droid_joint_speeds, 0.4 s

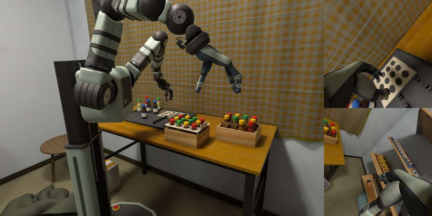R joints 166 -15 -45 110 -47 -25 0, 470 -306 379, 0 0 -100, 100 0 0, 81, tips 13 -10 103, 18 89 104, 3 90 105, -11 90 102. L joints 141 15 -70 130 -32 18 4, 277 553 157, 1 0 -100, -51 -86 0, 34, tips 13 -16 104, 20 -62 105, 6 -63 105, -8 -34 55. Torso joints 676. Base. Camera 377 -825 472, -11 96 -27, 99 10 -4

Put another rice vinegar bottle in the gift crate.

[0.00, 0.00, 0.00, 0.00, 0.00, 0.00, 0.00, 0.00, 0.000, 0.000, 0.000, 0.000, 0.000, 0.000, 0.000, 0.000, 0.000, 0.000, 0.000, 0.000, 0.10, 0.44, -0.54, -0.21, -0.18, -0.10, -0.14, 0.57, 0.000, 0.000, 0.000, 0.000, 0.000, 0.000, 0.000, 0.000, 0.000, 0.000, 0.000, 0.000, 0.000, 0.000, 0.000, 0.000]
